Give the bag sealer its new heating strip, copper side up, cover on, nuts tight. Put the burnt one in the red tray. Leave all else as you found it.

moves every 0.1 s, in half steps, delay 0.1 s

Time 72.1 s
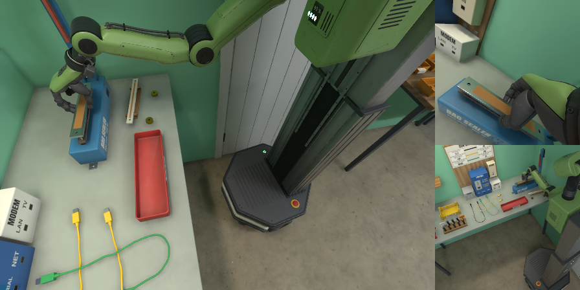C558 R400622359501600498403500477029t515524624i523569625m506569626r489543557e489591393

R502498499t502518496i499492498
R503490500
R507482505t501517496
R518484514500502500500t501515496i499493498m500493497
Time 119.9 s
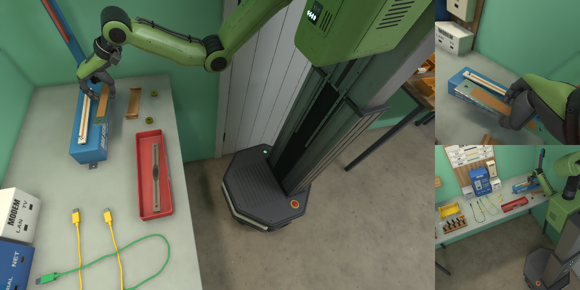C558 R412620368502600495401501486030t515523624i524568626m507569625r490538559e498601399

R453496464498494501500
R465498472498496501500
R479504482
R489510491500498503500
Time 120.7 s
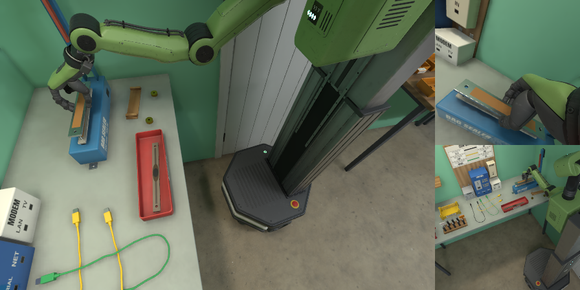C558 R399620359501600494402500481030t515523624i524568626m507569625r490538559e489590393

R500510500
R500512500
R500510500
R501510502
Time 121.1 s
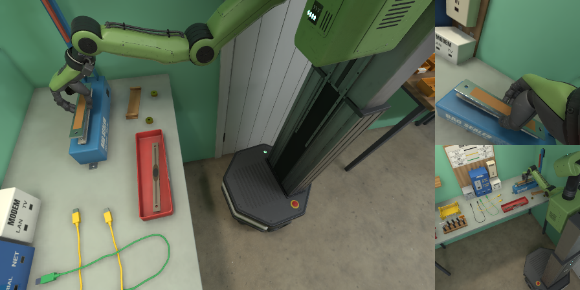C558 R399622359501600494402500481030t515523624i524568626m507569625r490538559e489590393

R503508500
hold
hold
R499498498
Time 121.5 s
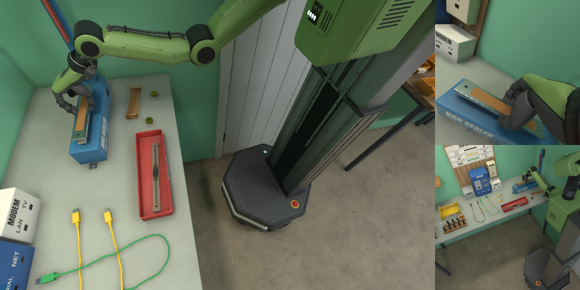C558 R400624359501600494402500481030t515523624i524568626m507569625r490538559e490591393

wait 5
R502498499500500500500
hold
hold
R500502500
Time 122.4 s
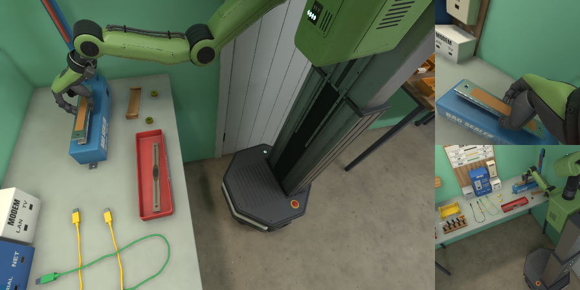C558 R399624359501600494402500481030t515523624i524568626m507569625r490538559e490591393

R501504502
R501504502
R500504500
hold
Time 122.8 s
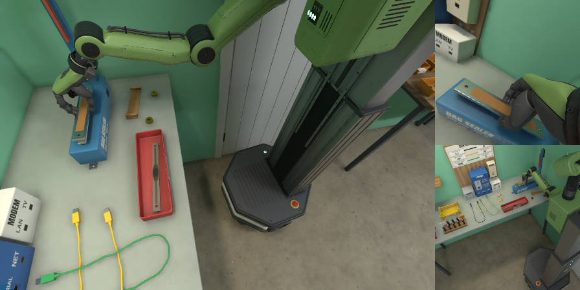C558 R400625359501600494402500481030t515523624i524568626m507569625r490538559e490591393

R500500500
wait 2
R500502500
R500506500
R500506500
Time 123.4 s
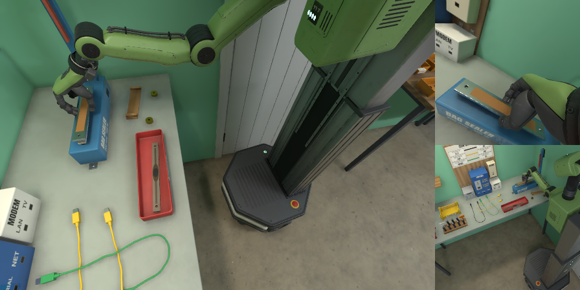C558 R399625359501600494402500481030t515523624i524568626m507569625r490538559e490591393

R500506500
hold
hold
hold
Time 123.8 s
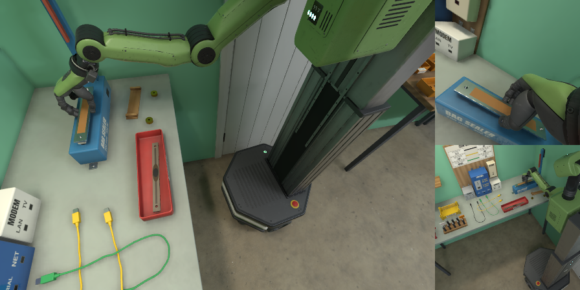C558 R399627359501600494402500481030t515523624i524568626m507569625r490538559e490591393

Rt500504499i500497499m500498499
Rt499500500i500499500m500499500
Rt500499500i500502500m500502500
Rt500498500i500503500m500503500
Rt500497500i500504500m500504500
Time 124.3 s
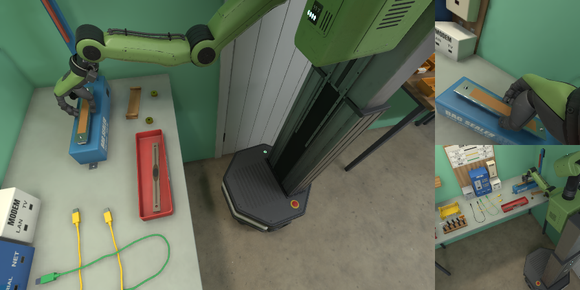C558 R399627359501600494402500481032t515521624i524568626m507569625r490538559e490591393

R500500500t500495500i500508500m500506500r500501502
Rt500497500i500506500r500501504
Rr500501505
Rr500501504
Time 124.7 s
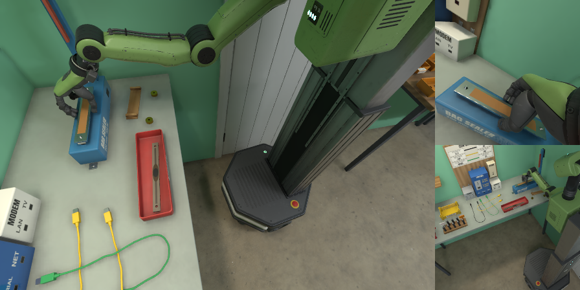C558 R399627359501600494402500481043t515517624i524576626m507575625r490538561e490591393

Rr500501503
R500496500r500501502
R500488500
R500476500
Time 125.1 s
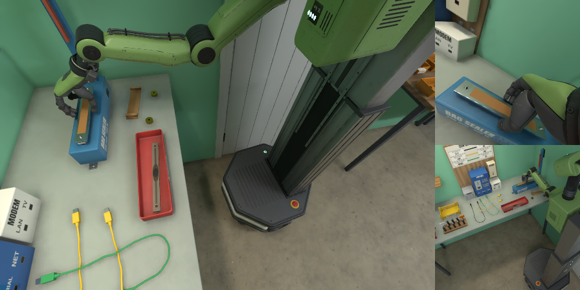C558 R399626359501600494402500481044t515517624i524576626m507576625r490540565e490591393

R500466500
R500464500
R503470500
R503480500
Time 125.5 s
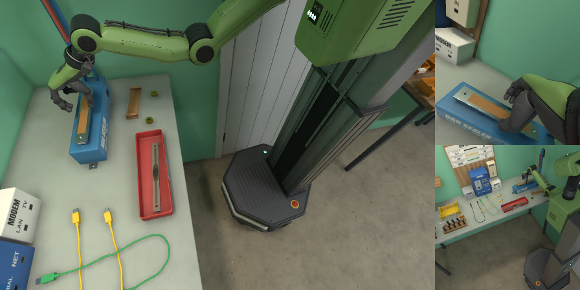C558 R399620359501600494402500481044t515517624i524576626m507576625r490540566e489590393

R500490500
hold
hold
hold
